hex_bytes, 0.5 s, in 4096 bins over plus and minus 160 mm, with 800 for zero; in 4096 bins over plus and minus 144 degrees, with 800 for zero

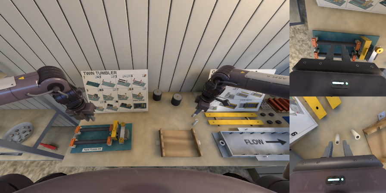R 343 541 336, 0 100 0, -46 0 -89, 30. L -301 490 248, 1 100 0, 100 -1 5, 20. Base. Head 0 50. Camera 626, 0 77 64, 100 0 0

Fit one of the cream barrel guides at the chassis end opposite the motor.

8077EF8F67FE801800B91800800800800800800D1B800800800800800
